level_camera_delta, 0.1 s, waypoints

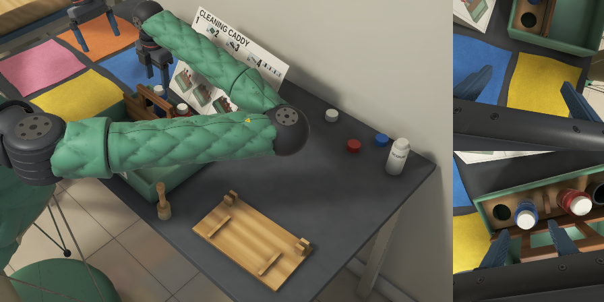R -208 936 1187, 1 100 0, 71 -1 -70, 61. L -397 904 1343, 29 92 -28, -68 0 -73, 110. Base. Camera 1929, 0 72 69, 100 0 0

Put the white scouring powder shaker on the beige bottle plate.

R537486472500500501500 L500500500500500500500 B500500500
